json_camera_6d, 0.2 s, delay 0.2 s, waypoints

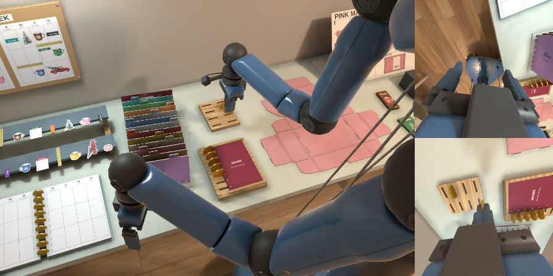R 76 -107 1289, -3 64 77, 34 73 -59, 4. L -161 210 891, -3 64 76, 17 -75 64, 94. Base. Camera 1035, 3 -64 -77
{"right": {"position": [0.076, -0.107, 1.289], "rotation": [0.938, -0.244, 0.244, 0.344, 0.729, -0.592], "gripper": 0.004}, "left": {"position": [-0.161, 0.210, 0.891], "rotation": [-0.986, -0.147, 0.083, 0.166, -0.751, 0.639], "gripper": 0.094}, "base": [0.000, 0.000, 0.000]}

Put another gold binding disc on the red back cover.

{"right": {"position": [0.066, -0.038, 1.217], "rotation": [0.935, -0.254, 0.247, 0.353, 0.724, -0.593], "gripper": 0.000}, "left": {"position": [-0.161, 0.210, 0.891], "rotation": [-0.986, -0.147, 0.083, 0.166, -0.751, 0.639], "gripper": 0.094}, "base": [0.000, 0.000, 0.000]}
